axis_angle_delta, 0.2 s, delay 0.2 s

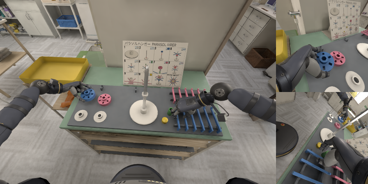R 403 -221 86, 0 0 -100, 7 100 0, 30, tips 15 24 124, 23 70 125, 6 69 125, -10 41 66, -22 39 60. L 556 314 75, -18 -62 -77, -96 27 0, 52, tips 15 -3 125, 15 -95 126, 7 -45 63, -10 -42 56, -22 -42 51. Base. Head 0 51. Camera 126 0 628, 63 0 -78, 0 -100 0

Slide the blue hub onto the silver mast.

right position: 0.0 0.0 0.0; gripper: 3.0; thumb: 0.0 0.0 0.0; index: 0.0 0.0 -0.1; middle: 0.0 0.0 0.0; ring: 0.0 0.0 0.0; little: 0.0 0.0 0.0
left position: -1.0 -4.4 6.2; rotation: 0.31 -0.91 -0.28 0.1; gripper: 3.7; thumb: 0.1 -2.0 0.0; index: 0.1 1.8 0.1; middle: 0.0 0.0 0.0; ring: 0.0 0.1 0.1; little: 0.0 0.0 0.0
base: 0.0 0.0 0.0
